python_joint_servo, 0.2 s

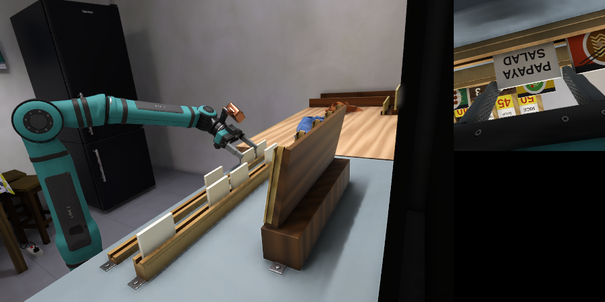R joints -74 -7 112 -61 63 92, 393 514 69, 83 8 -54, -9 100 0, 96. Camera 980 -239 373, -65 70 -30, 76 65 -11
arm.servo_j([-1.285, -0.118, 1.960, -1.057, 1.107, 1.607])
arm.gripper.move(0.096)

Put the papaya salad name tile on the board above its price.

arm.servo_j([-1.285, -0.117, 1.962, -1.057, 1.105, 1.608])
